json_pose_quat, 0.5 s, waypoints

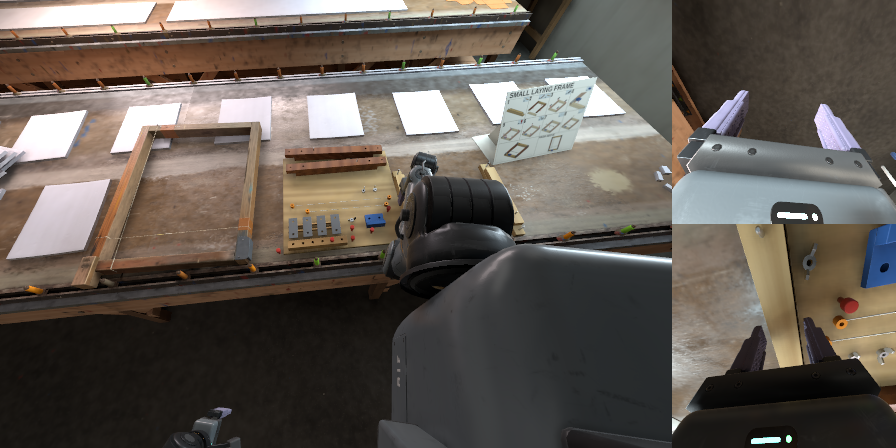R -48 -676 826, 0 0 -100, 98 22 0, 54. L 463 128 783, 0 0 -100, 0 100 0, 94. Base. Head -83 60. Camera 168 -66 1654, 6 -49 -87, -99 -12 0
{"right": {"position": [-0.048, -0.676, 0.826], "rotation": [0.000, -0.624, -0.781, 0.002], "gripper": 0.054}, "left": {"position": [0.463, 0.128, 0.783], "rotation": [0.000, 0.000, -1.000, 0.000], "gripper": 0.094}, "base": [0.000, 0.000, 0.000], "head": [-1.451, 1.052]}

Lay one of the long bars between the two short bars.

{"right": {"position": [0.012, -0.708, 0.861], "rotation": [-0.011, -0.738, -0.675, 0.007], "gripper": 0.058}}
